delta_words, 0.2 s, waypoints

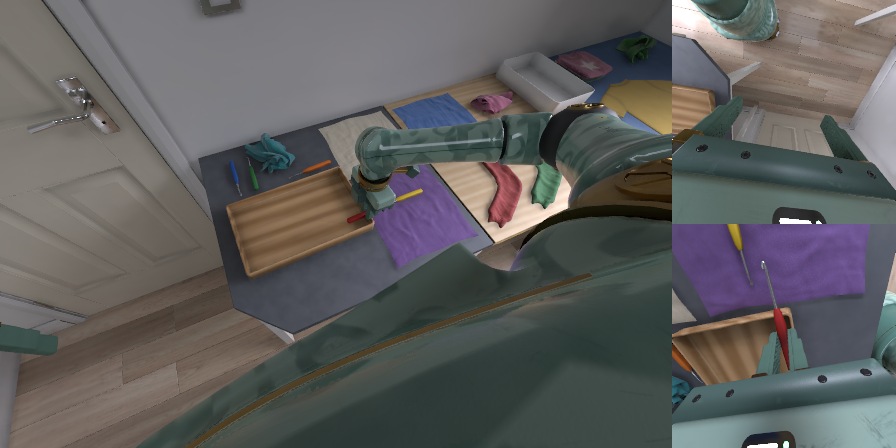R 80 567 373, 0 100 1, 44 1 -90, 12. L -403 352 18, 1 100 0, -93 0 -37, 110. Base. Head -31 59. Camera 653, 0 86 51, 100 0 0

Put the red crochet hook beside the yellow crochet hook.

R right 37 up 2 away 27 tipaway 0 close 5
